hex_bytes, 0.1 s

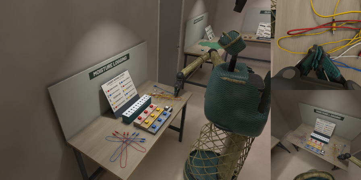R 433 1131 1741, -15 98 -15, -71 0 70, 2. Base. Camera 1166, -2 52 86, 100 5 0

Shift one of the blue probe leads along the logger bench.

800800800800800800FCB800800800
